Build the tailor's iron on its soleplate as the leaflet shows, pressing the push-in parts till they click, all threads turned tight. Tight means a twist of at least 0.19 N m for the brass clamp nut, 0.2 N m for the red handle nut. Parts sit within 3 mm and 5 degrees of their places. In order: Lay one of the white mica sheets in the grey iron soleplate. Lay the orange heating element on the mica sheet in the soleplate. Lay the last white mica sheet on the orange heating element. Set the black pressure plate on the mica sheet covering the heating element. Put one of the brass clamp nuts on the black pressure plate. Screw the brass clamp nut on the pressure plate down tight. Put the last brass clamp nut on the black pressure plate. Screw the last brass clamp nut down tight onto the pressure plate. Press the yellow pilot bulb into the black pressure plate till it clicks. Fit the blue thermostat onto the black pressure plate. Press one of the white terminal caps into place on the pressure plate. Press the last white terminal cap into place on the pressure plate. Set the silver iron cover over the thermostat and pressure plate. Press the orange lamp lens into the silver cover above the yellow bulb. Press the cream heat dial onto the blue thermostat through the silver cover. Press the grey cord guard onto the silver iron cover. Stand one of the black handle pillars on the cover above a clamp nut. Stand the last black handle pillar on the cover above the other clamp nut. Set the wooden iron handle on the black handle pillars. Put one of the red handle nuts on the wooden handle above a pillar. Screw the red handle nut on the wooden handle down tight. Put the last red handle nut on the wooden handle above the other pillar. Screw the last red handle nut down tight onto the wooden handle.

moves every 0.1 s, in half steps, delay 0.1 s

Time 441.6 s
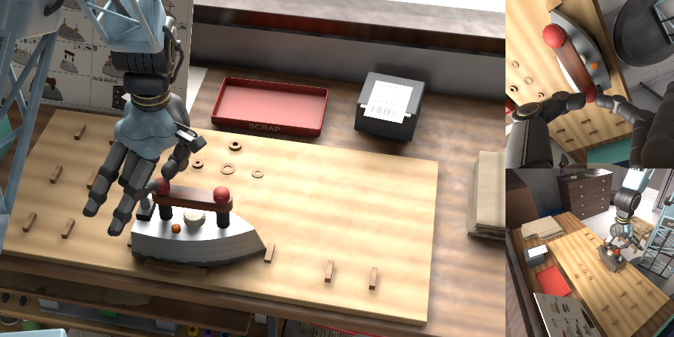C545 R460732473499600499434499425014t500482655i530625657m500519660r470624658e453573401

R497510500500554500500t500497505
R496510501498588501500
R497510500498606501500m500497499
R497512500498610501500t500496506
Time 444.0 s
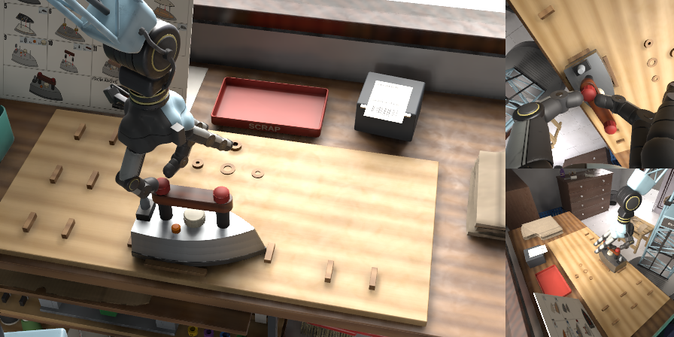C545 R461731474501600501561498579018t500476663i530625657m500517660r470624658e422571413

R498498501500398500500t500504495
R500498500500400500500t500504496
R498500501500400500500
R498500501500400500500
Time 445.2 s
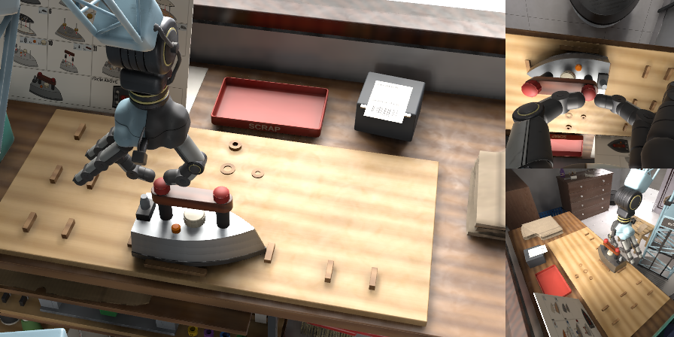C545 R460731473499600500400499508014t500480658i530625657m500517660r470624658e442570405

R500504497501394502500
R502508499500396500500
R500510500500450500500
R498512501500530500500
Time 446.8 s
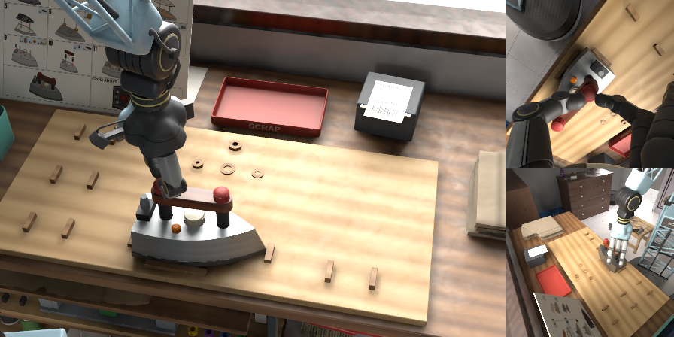C545 R461732474500600502464498593014t500481656i530625657m500518661r470624658e432570410

R498514501500608500500
R498514501500608500500t500496506m500498499e458508527
R501514502500608500500
R501510502499608498500
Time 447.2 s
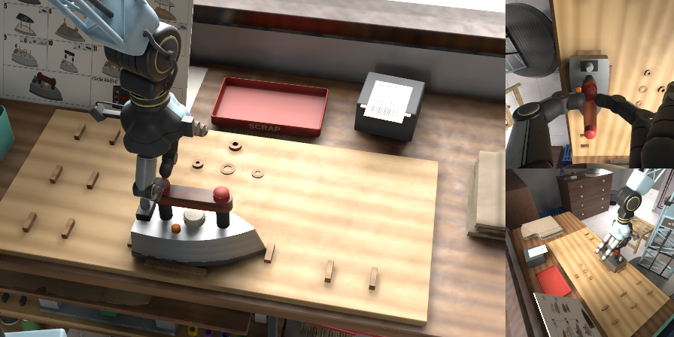C545 R461732473500600501535499594013t500481657i530625657m500518661r470624658e425571413

R501506502499608498500t500496507
R500502503
R500500503502486499500t500496506
R500500503502422499500m500501500
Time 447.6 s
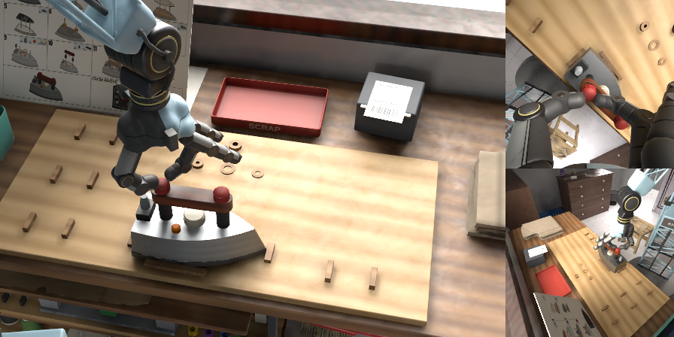C545 R461731473501600500585499553012t500481659i530625657m500516660r470624658e417572415

R501502502502398499500
R501504502502396499500t500497502
R498504501502396499500t500498500
R498502501500398500500t500500499
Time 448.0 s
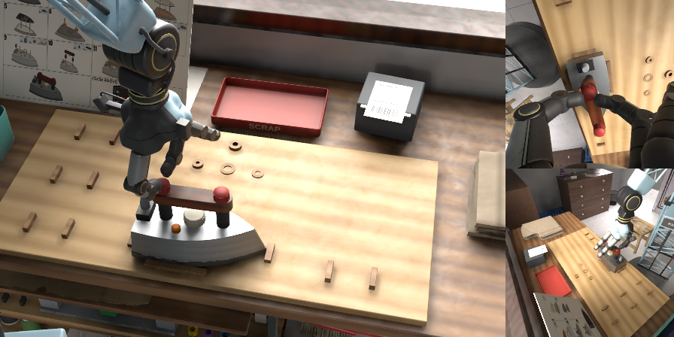C545 R461731474501600501539499592016t500478662i530625657m500517660r470624658e423571412

R498502501500400500500t500500498
R500500500501400502500t500501498
R500500500501398502500t500502497
R500500500501398502500
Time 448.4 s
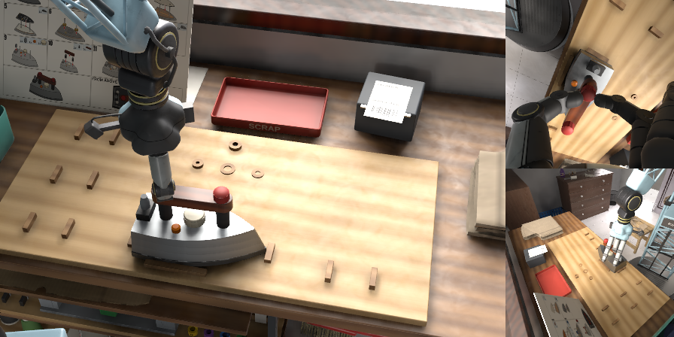C545 R460731474500600501469499595017t500477661i530625657m500517660r470624658e430570409

R497500500500398500500t500502498
R497500500500396500500
R499500498500396500500t500502499
R500500497500396500500
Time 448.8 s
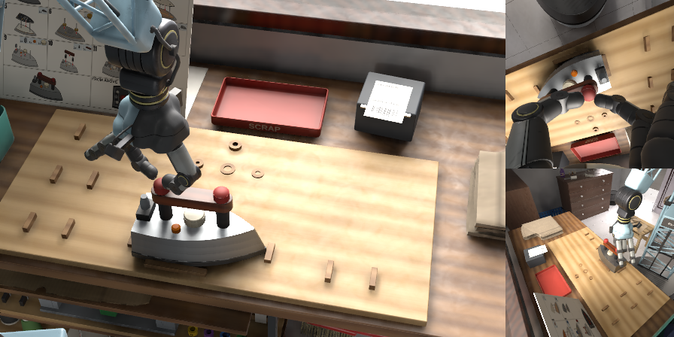C545 R460731474499600501414499551015t500479658i530625657m500517660r470624658e437570407

R500500497501396502500
R499500498501394502500
R500504500500394500500
R502512499500394500500e532510499
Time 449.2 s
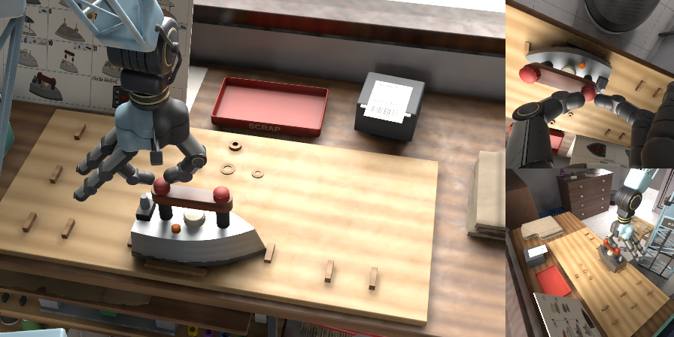C545 R460731473498600500402499480014t500480658i530625657m500517660r470624658e444571404

R502516499500404500500
R499514498500442500500
R497512500500478500500t500499502
Rt500498503
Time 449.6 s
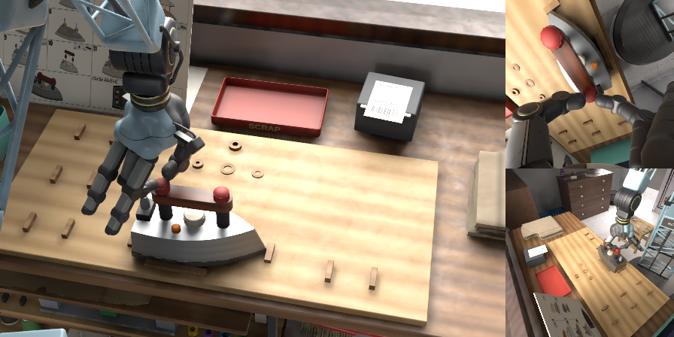C545 R460732473500600499432499426014t500482656i530625657m500519660r470624658e449572403

hold
R497510500498504501500t500498504
R497510500498532501500
R497510500498574501500t500497505
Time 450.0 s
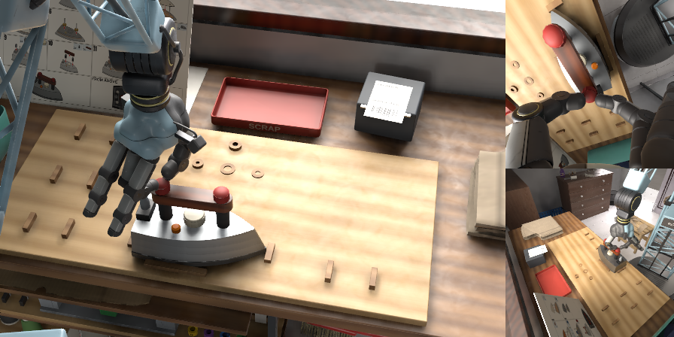C545 R460732473499600499433499425014t500481656i530625657m500519660r470624658e449572403

R496510501500602500500m500497500
R497512500500610500500
R497512500498610501500t500497506
R499512498498610501500t500496506
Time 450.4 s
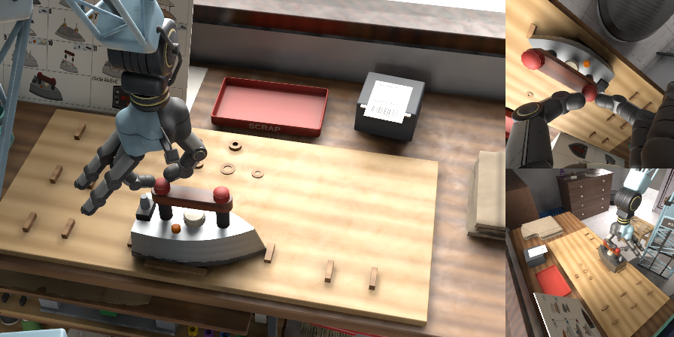C545 R460732474499600501403499474014t500481656i530625657m500518660r470624658e444571405

R499512498498608501500
R497514500500608500500t500496506
R497514500498608501500t500496506m500497499
R497514500498608501500
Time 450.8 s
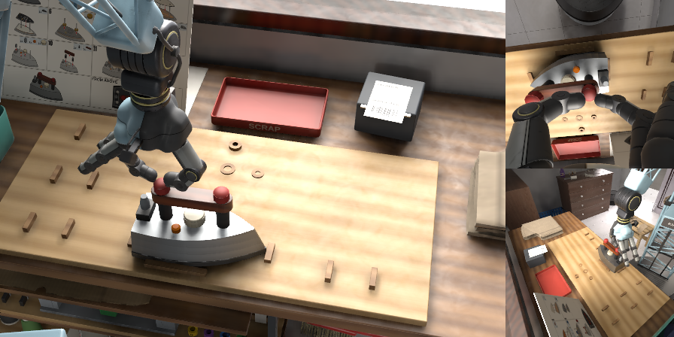C545 R460732474499600501411499546014t500481657i530625657m500518661r470624658e437571408

R499514498500608500500t500496506
R497514500500608500500t500496507m500498499
R497514500500608500500
R498516501501608502500t500495507
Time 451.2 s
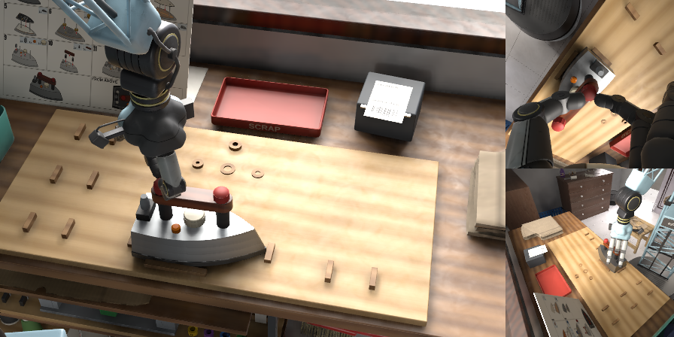C545 R461731474500600501465499594013t500481657i530625657m500517661r470624658e430571410

R498516501500610500500
R498516501500610500500
R498516501500608500500m500499499
R500512500502608499500e455510527
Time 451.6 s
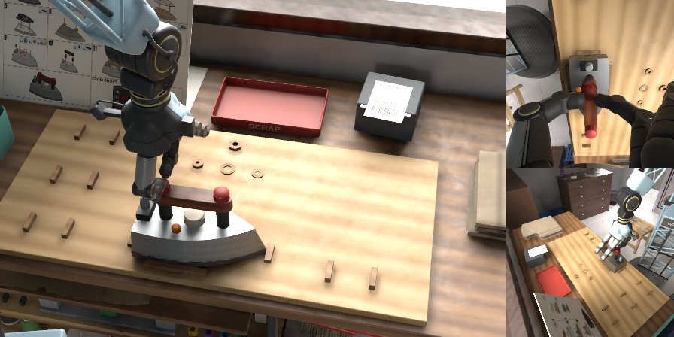C545 R461731473500600501537499593013t500481658i530625657m500517660r470624658e423571413

R500508500500608497500
R500504503500558497500m500501500
R498502504499478498500t500494505
R501500504500418500500
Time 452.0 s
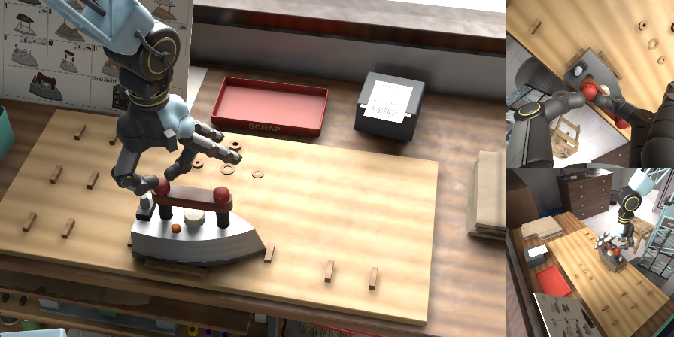C545 R461731473501600501585499553012t500481659i530625657m500516659r470624658e416572416

R500502503502398499500t500495503
R500502500502394499500t500498501
R499500498502394499500t500502498
R498502501500396500500t500503497
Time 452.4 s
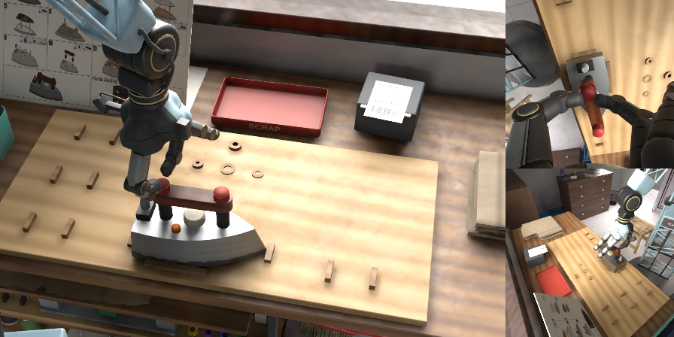C545 R461731474501600501537498593017t500476662i530625657m500517660r470624658e422571413

R498500501501396502500t500503496
R498500501501396502500t500503497
R500500500501396502500
R498500501500396500500t500502498
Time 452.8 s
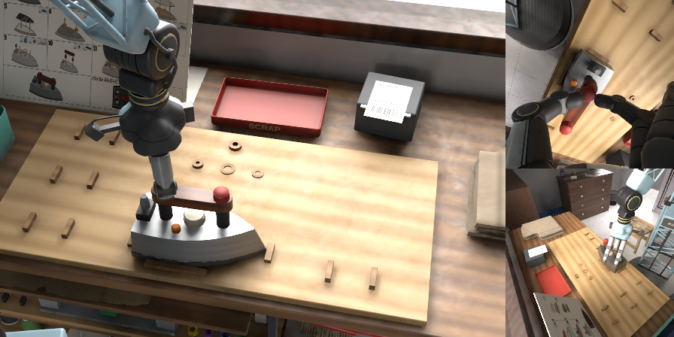C545 R460731474500600502465498594015t500479659i530625657m500517660r470624658e429570410

R499500498500394500500t500501499
R499500498500394500500
R500500497500396500500
R499500498500396500500
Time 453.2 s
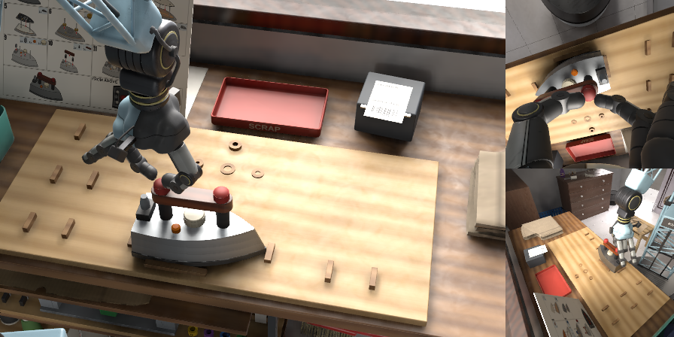C545 R460731474499600501411499546013t500480657i530625657m500517660r470624658e436570407

R499500498500396500500
R499500498501396502500
R502502499501396502500
R502506499500396500500e530506493
